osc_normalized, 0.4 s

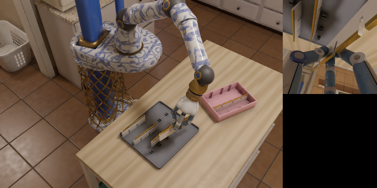R 478 -416 126, -22 -39 -89, 86 -51 1, 0, tips 0 -10 146, 5 4 146, -6 4 146. Base. Camera 641 -1093 1085, -29 61 -74, 91 40 -2

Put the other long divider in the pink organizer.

[0.213, 0.505, 0.000, 0.025, 0.006, -0.080, 0.90, 0.000, 0.000, 0.000, 0.000, 0.000, 0.000, 0.000, 0.000, 0.000, 0.000, 0.000, 0.000]
